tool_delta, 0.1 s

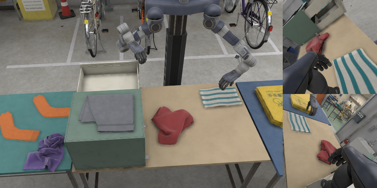R -30 1071 1402, 9 99 -9, 73 -12 -67, 52, tips 14 13 124, 21 81 126, 4 81 125, -12 81 121, -27 84 109. L 564 1218 1283, 0 100 0, 97 0 23, 60, tips 15 -10 125, 21 -84 126, 4 -84 125, -12 -86 122, -28 -87 109. Base. Camera 2181, -2 71 70, 100 2 0

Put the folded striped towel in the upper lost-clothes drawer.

R522541514505503487507t500496500i500503500m500503500r500503500l500503500 L497500507500500503501t500500500i500500500m500500500r500500500l500499500 B500500500
